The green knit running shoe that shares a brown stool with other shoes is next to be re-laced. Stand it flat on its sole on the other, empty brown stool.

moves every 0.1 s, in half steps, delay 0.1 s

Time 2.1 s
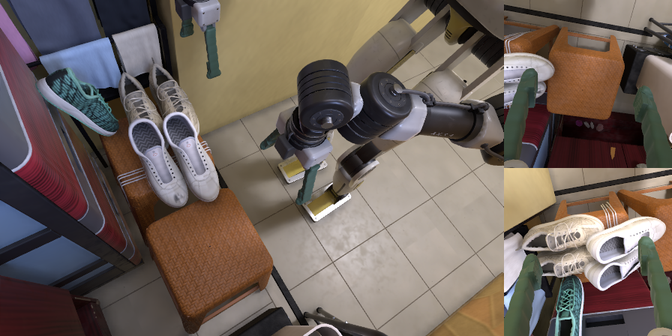C564 R490652394500600500551500414124e555604450 L538653320500600500550500414124e625604323

hold
R498500499
R491504500499500502500
R478510499499502506500
R465514500500502509500
R450518499499502513500
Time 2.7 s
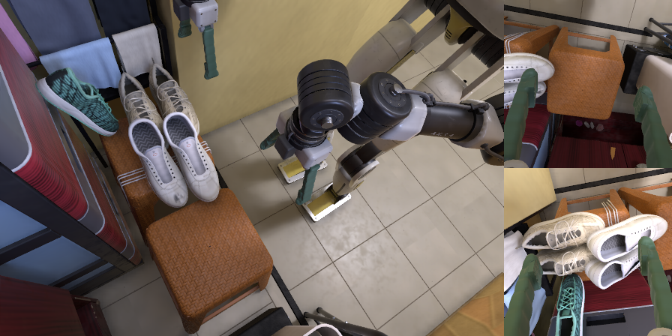C564 R486653393497600500550501413124e554604450 L538653320500600500550500414124e625604323

R437524498497504516500
R429528496497504521500
R420528497496504523500
R413528498496502524500
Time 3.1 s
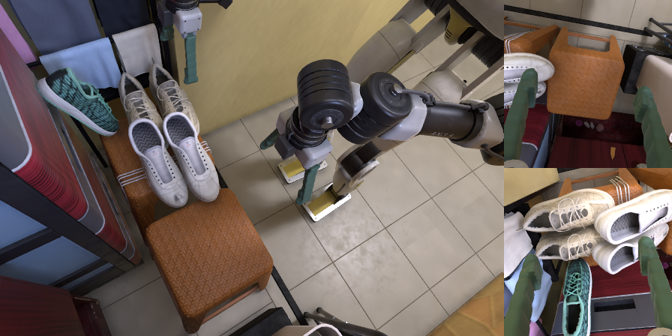C564 R475658393487599499548505412124e551603449 L538653320500600500550500414124e625604323

R412530495493502525500e487498494
R411530493491502525500e486498496
R411528493488502526500e483496494
R414526492488502526500e483496494
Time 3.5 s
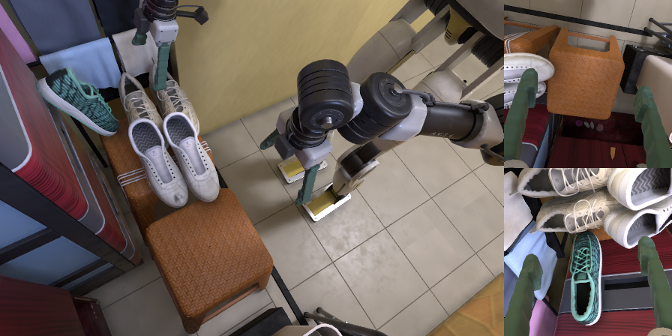C564 R456664392471595496545510411124e547603447 L538653320500600500550500414124e625604323

R421522491487502525500e483496494
R428520489486500522500e485496495
R435516488484500521500e485496493
R442514487485500519500e487496494
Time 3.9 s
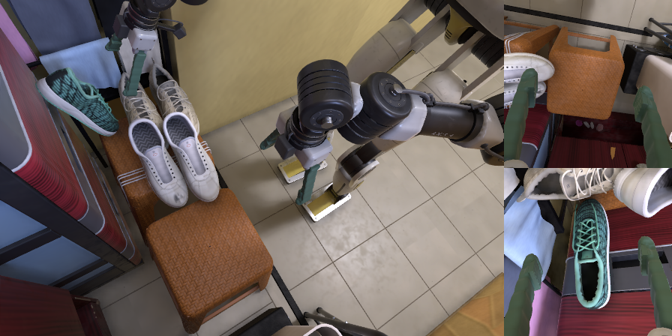C564 R438670390455589488542509410124e543602445 L538653320500600500550500414124e625603323

R453512487486500516500e489498495
R459510488487500514500e488498497
R467508490488500512500e492498499
R475504493489500510500e495496498
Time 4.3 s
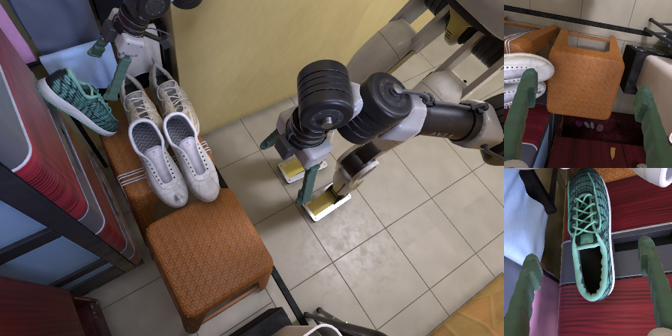C564 R427672388445581479541505409124e539601443 L538653320500600500550500414124e625604323

R483502494492500507500
R491500496496500505500
R497502497
hold
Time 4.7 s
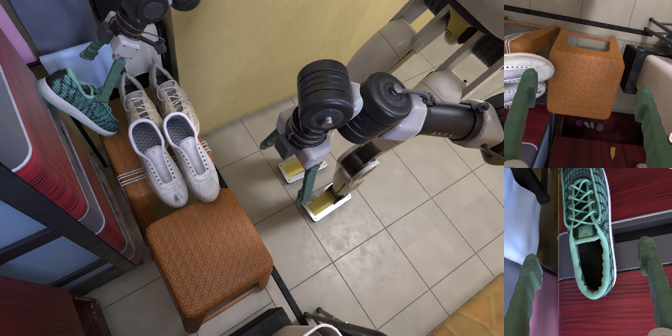C564 R423673387441577475541502409124e538600443 L538653320500600500550500414124e625603323

hold
hold
R500498500 L500502500
L502506501
Re502512505 L502510501e501512498
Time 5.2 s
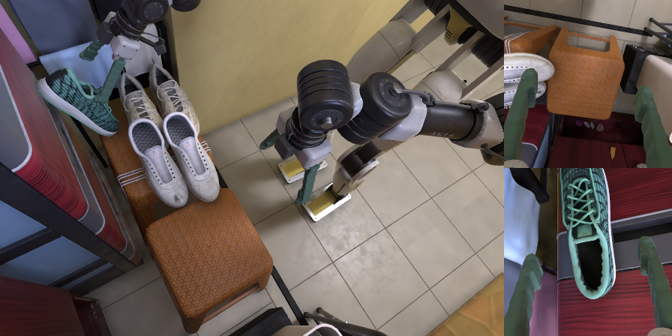C564 R423673386441576475541502409124e538600442 L538653320500600500550500414124e625603323

R500498500e504522506 L502514501e499520497
Re505526504 L502518501e500524496
R496494498e505526504 L500520500500500500500e498524495
Re505530504 L500526500e497528497
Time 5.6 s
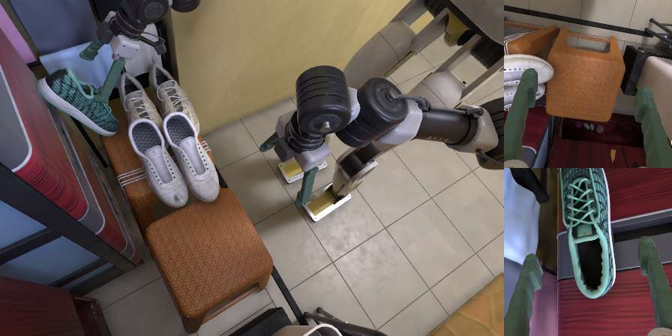C564 R423673386441577475541502409124e539604443 L538657320500600500551500414124e626607323

Re505534504 L500530500e499532497
Re505538504 L500532500e500536496
Re505540504 L500534500e498538495
Re503542503 L500536500e498540495
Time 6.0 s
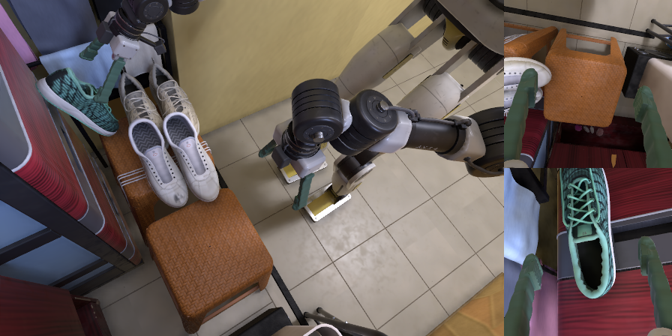C564 R423673386441577475541502409124e540611444 L539664320501600500550500414124e626614322

Re503542503 L498538499e498542495
Re503544503 L498540499e497542497
Re502544501 L500540500e499542497
Re500542500 L500542500e500542496
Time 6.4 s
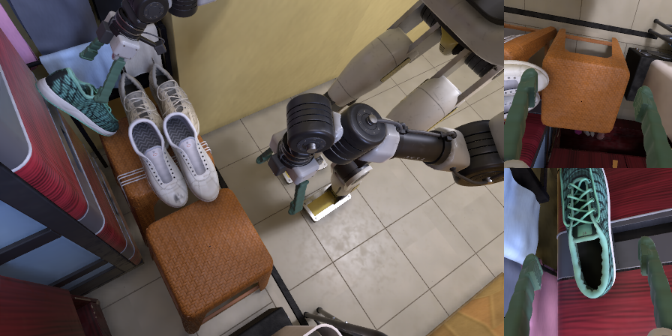C564 R423673386441577475541502409124e540621445 L538672320501600500550500414124e626623321

Re501542498 L498544499e500540496
Re499540497 L498544499e500540496
Re499540497 L500544500e500540496
R500500500e499540497 L500542500e502540496
